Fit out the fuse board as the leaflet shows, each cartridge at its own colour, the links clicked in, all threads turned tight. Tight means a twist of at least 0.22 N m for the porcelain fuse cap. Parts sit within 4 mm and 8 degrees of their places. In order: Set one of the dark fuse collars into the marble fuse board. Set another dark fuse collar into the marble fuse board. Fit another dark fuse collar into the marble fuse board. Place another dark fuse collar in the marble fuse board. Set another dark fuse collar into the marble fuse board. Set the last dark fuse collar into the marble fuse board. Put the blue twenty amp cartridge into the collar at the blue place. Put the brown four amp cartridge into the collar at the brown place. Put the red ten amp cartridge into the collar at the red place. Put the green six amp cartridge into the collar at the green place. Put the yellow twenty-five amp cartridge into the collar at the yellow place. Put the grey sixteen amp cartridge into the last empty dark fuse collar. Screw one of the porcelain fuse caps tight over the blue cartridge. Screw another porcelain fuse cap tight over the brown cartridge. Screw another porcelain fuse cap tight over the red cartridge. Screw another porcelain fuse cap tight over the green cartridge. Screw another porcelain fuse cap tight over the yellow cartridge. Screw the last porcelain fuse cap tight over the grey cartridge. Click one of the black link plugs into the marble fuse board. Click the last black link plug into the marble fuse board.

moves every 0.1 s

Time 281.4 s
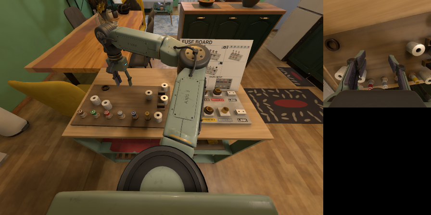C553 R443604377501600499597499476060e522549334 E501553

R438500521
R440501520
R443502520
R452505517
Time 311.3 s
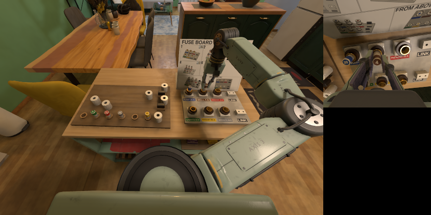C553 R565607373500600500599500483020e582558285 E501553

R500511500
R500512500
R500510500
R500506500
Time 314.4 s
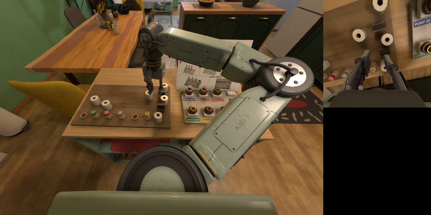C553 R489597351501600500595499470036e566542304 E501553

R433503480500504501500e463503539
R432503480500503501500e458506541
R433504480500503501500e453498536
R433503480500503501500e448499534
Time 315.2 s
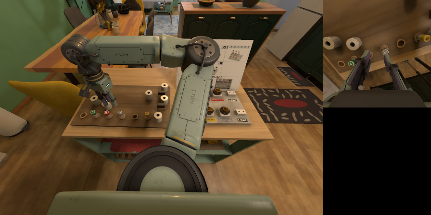C553 R436601335501600500592499461036e526543331 E501553

R473517492
R483517496
R493514498
R497510499
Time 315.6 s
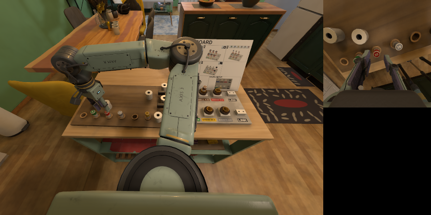C553 R428607333500600500592500461036e518545334 E501553

R500506500
R500503500
hold
hold
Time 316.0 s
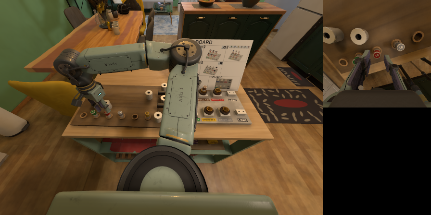C553 R427609333500600500592500461036e518546334 E501553

R500507500
R499515500
R499520500
R499518500
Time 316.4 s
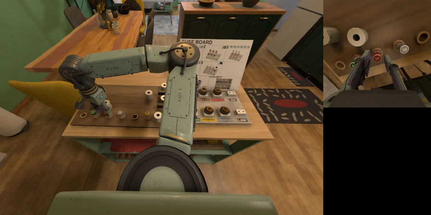C553 R427615333500600500592500461036e518548335 E501553

R500514500
R500507500
R500503500
hold
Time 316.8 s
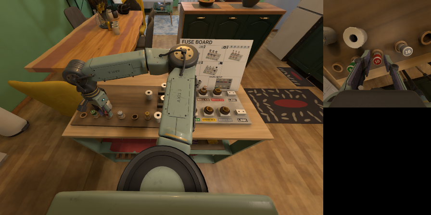C553 R427618333500600500592500461036e517550336 E501553

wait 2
R501500500500500500480
hold
R500500500
hold
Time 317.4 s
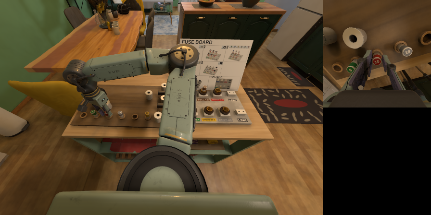C553 R427618333500600500592500461023e518550336 E501553

hold
hold
hold
R500500500500500500495
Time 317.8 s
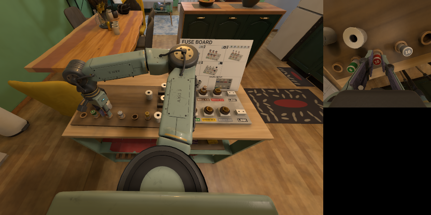C553 R427618333500600500592500461020e517550336 E501553

hold
hold
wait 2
R500491500
R501479500
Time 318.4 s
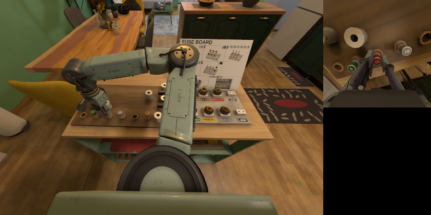C553 R427615333500600500592500461020e518550336 E501553

R503461501
R508450502
R525450507
R545463511
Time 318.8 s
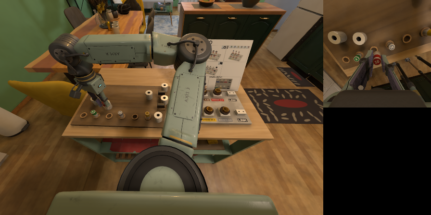C553 R432598334500600501592501461020e522542332 E501553

R559479515
R565491517
R567498517
R568500517
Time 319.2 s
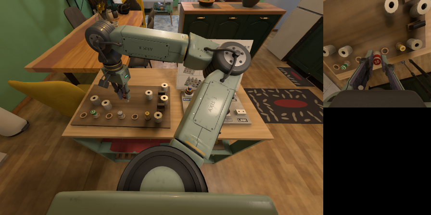C553 R460592341499600500592501461020e545544322 E501553

R569501517
R569501518
R568501518
R568501517500501499500e535497458
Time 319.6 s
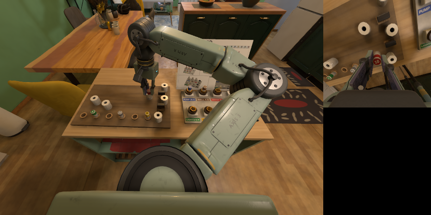C553 R485592347499600500592501461020e565550308 E501553

R567501517e531493457
R568500517e526500462
R566501517e521504467
R567501518e516494467
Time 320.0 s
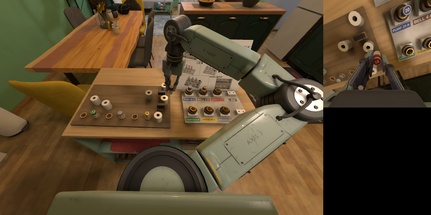C553 R516593355499600500592501461020e576550292 E501553

R568500518e513495471
R568499517
R568501517
R568501518
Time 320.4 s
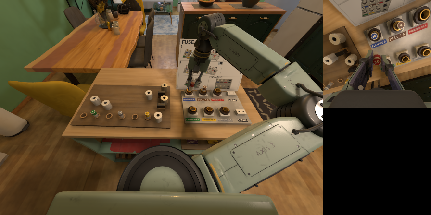C553 R544593362499600500592501461020e581550282 E501553

R567500517
R566500517500501499500
R564502517
R562505517
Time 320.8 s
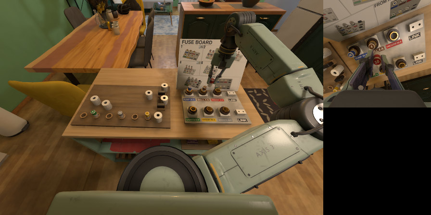C553 R572593368499600499592501460020e582553281 E501553

R552511514
R540516511
R526519508
R514519505
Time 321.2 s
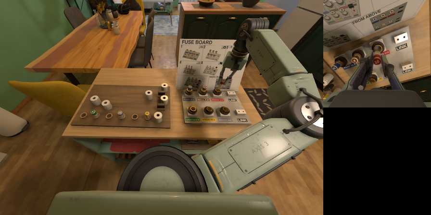C553 R587599372499600500592500460020e582556284 E501553

R505516503
R501511501
R500506500
R500503500
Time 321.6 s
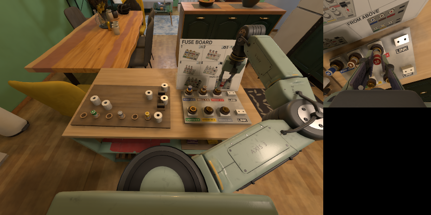C553 R588603372500600500592500460020e583558283 E501553

hold
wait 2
R499502501
R499505502
R500507502
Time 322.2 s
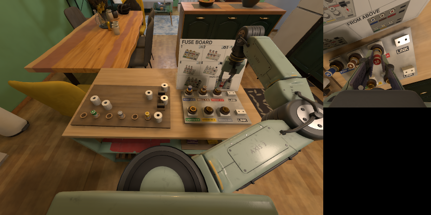C553 R587605373500600500592500460020e583559284 E501553

R500507501
R500509500
R500511500
R500512500
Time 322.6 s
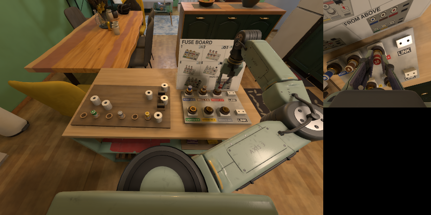C553 R588608373500600500592500460020e583561284 E501553

R500510500
R500506500
hold
hold
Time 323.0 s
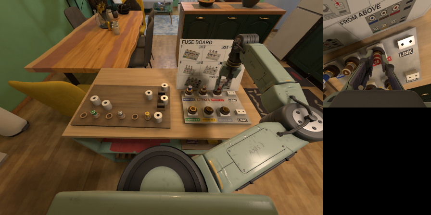C553 R588611373500600500592500460020e583562283 E501553

R500500500500500500516
hold
hold
hold
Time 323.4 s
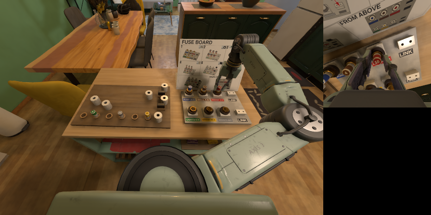C553 R588611373500600500592500460035e583562283 E501553

hold
hold
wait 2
R500491500
R499480500
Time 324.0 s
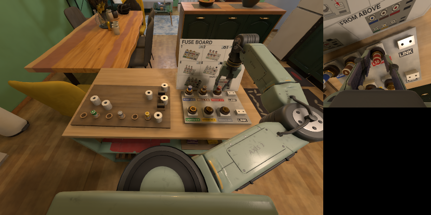C553 R588610373500600500592500460036e583562283 E501553

R492465498
R482457496
R463466492500499500500
R445484488500498500500
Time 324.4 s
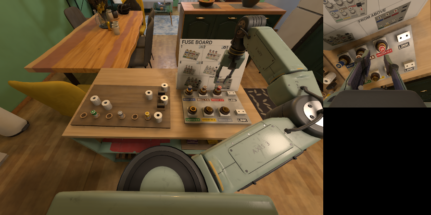C553 R580595371500600500592500460036e582554283 E501553

R436497485500498500500
R434501484500497500500
R432503484499496501500
R433503485499496501500
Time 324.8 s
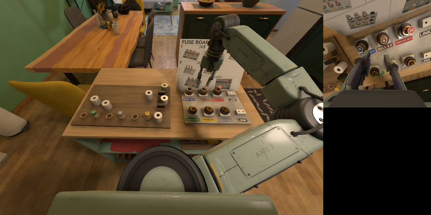C553 R553595365501600501593499464036e582553282 E501553

R432503485499496501500
R431503484500496501500
R432503485500495501500
R433503485499495501500
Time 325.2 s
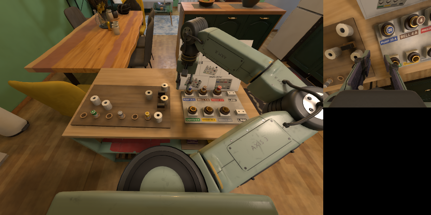C553 R525596359501600501595499470036e579551288 E501553

R433503485499495501500
R433503484500496501500
R433503485500496501500e475489531
R432502485500495501500
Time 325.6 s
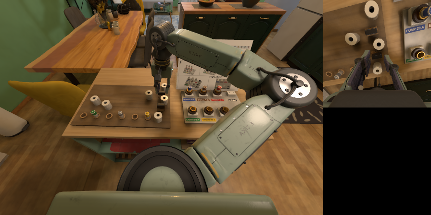C553 R498597353501600500597499476036e570547301 E501553

R433502485500495501500
R433503484500495501500
R434503485499496501500
R433502485499496501500
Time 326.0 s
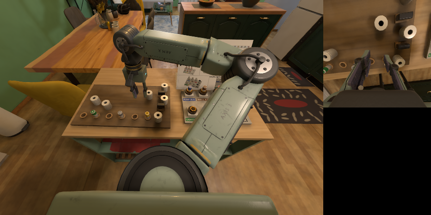C553 R470597347501600500598499483036e554543316 E501553

R433502485500496501500
R433502485500495501500e446502532
R434502485500496501500e443510531
R433503485500496501500e440508526
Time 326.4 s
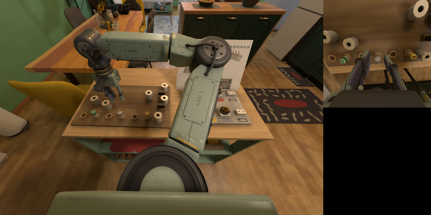C553 R446598341501600500599499488036e531543329 E501553

R436504485e440502518
R438505486501498501500
R448510488
R460514491500499501500
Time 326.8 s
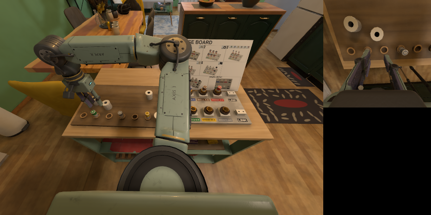C553 R417601335501600500600499492036e507544335 E501553

R474516495
R485516498
R493514499
R497510499
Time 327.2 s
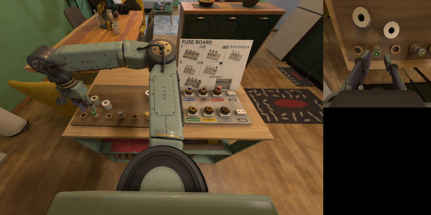C553 R410607333500600500600500492036e500547337 E501553

R499506500
hold
hold
hold
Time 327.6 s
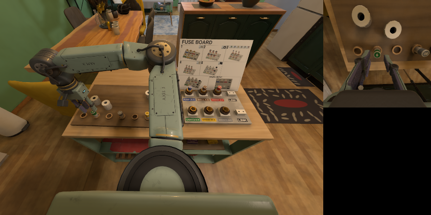C553 R409609333500600500600500492036e500548337 E501553

R500508501
R500516501
R500521501
R500519500
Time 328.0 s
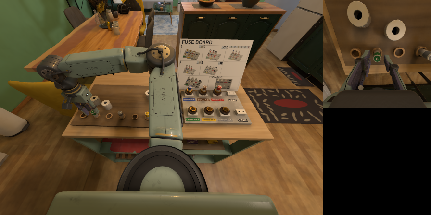C553 R409615333500600500600500492036e500550338 E501553

R500513500
R501507500
hold
R500501500
hold
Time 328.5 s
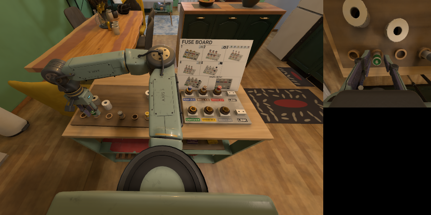C553 R409618333500600500600500492036e500552338 E501553

hold
R500500500500500500480
hold
hold
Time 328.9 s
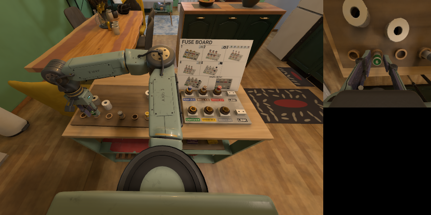C553 R409618333500600500600500492030e500552338 E501553

hold
hold
hold
hold
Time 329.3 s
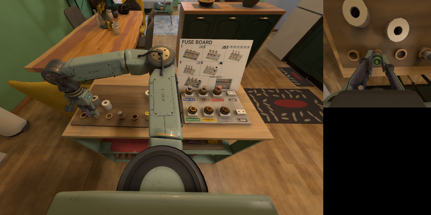C553 R409618333500600500600500492020e500552338 E501553

R500499500500500500495
hold
hold
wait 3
R500492500
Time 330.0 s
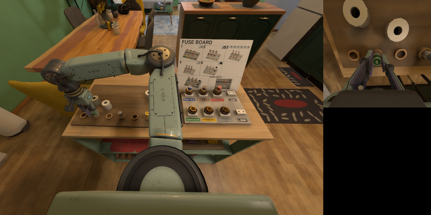C553 R409618333500600500600500492020e500552338 E501553

R501482500
R506466501
R515456501
R534460501
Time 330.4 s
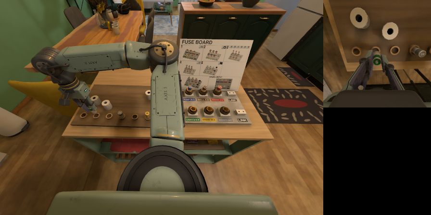C553 R411608334500600500600500492020e503546336 E501553

R551472501
R561486502
R564494503
R566499503
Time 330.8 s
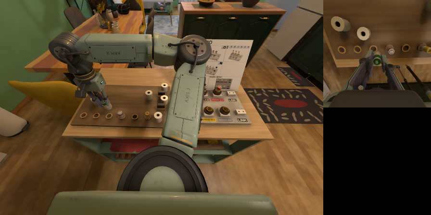C553 R435597334499600500600501492020e526543331 E501553

R566500502
R565501502500499499500
R567501502
R566501502
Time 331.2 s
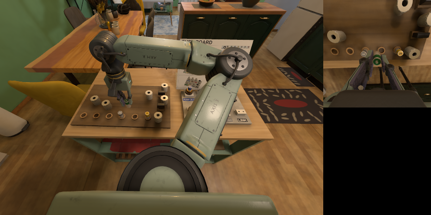C553 R462597335499600501600501493020e551547320 E501553

R566501502
R566501503e548513455
R566501503e543499446
R565500502e537498445
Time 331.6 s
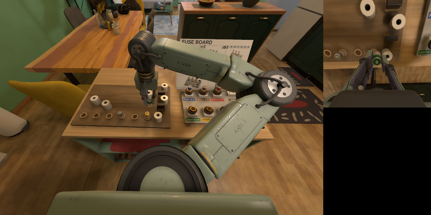C553 R489597336499600500600501493020e571552301 E501553

R567500502e533502444
R567500503e527498443
R566501503e521499446
R563501502e516503453
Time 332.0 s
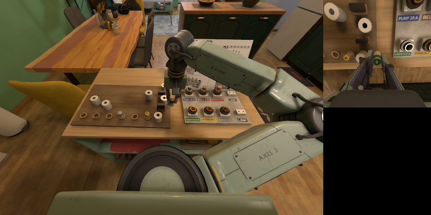C553 R516597337499600500600501493020e583552277 E501553

R559503502e511499457
R550505502e506494465
R539506502
R527509501500499499500
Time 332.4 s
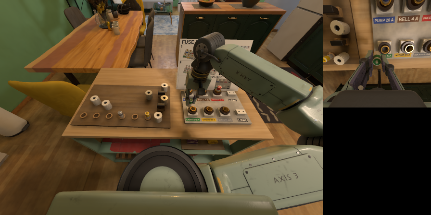C553 R537599337500600500600500493020e587552263 E501553

R519511501
R509509501
R505507500
R501505500
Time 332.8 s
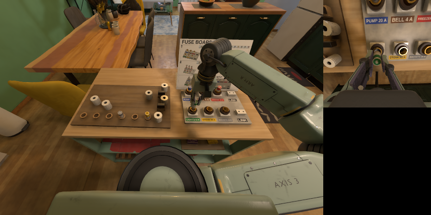C553 R543603337500600500600500494020e588555260 E501553

hold
hold
R500500500
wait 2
R500502500
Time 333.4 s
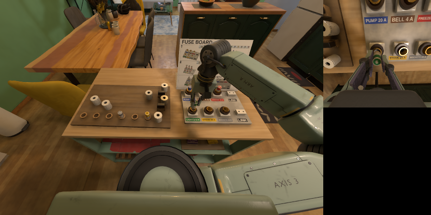C553 R543603337500600500600500494020e588555260 E501553

R501505501
R501507501
R500507500
R500509500
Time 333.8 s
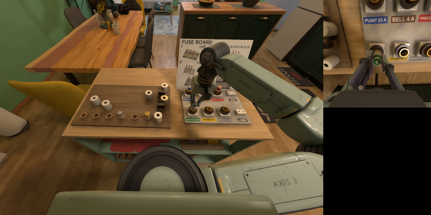C553 R543606338500600500600500494020e588556260 E501553

R500511500
R500512500
R500510500
R500506500
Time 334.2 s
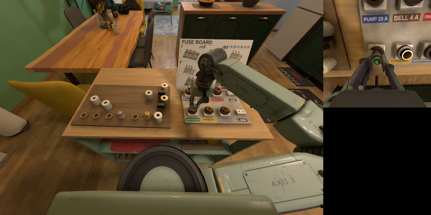C553 R543611338500600500600500494020e588559260 E501553

R500502500
hold
hold
R500500500500500500516
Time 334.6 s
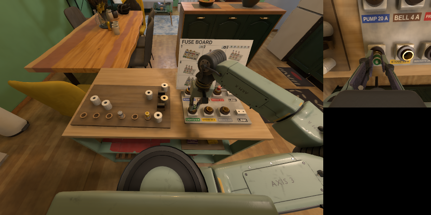C553 R543611338500600500600500494020e589559260 E501553

hold
hold
hold
hold
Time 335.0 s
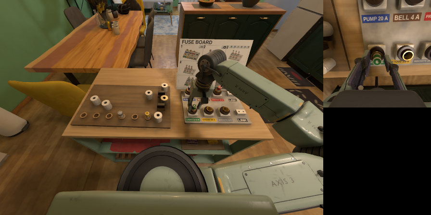C553 R543611338500600500600500494036e589559260 E501553

hold
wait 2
R500492500
R499482500
R494468499500501500500
